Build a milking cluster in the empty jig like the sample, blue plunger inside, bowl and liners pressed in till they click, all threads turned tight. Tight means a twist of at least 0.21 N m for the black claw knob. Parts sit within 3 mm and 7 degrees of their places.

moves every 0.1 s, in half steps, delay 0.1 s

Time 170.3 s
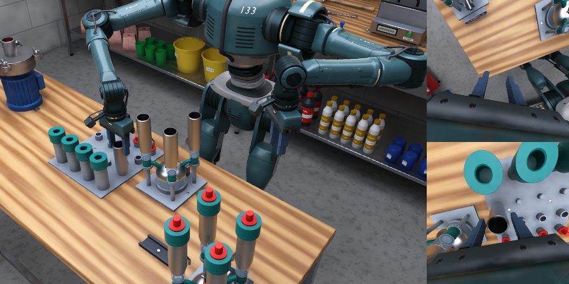C537 R432713512500600500420500561055e409635580 L547663460500600500472501596038e621610474

hold
R500500500500500500460
R500500500500500500460
R500500500500500500460
R500500500500500500460e499490496
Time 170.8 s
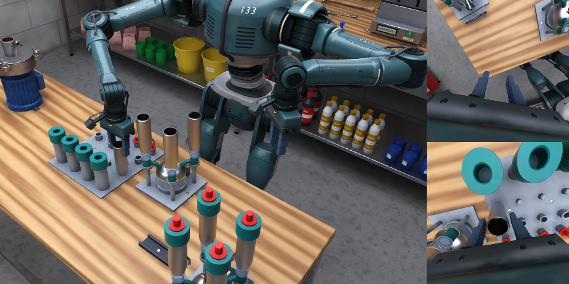C537 R432713512500600500420500561042e409635580 L547663460500600500472501596038e621610474

R500500500500500500490e499490496
R500500500500500500490e500498500
R500500500500500500490
hold
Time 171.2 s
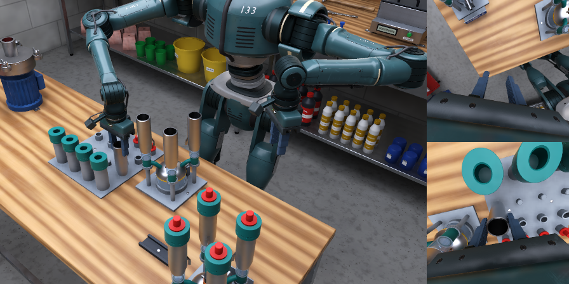C537 R432713512500600500420500560041e408634580 L547663460500600500472501596038e621610474

hold
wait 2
R500476500
R500454500500502500500
R502448499500514500500
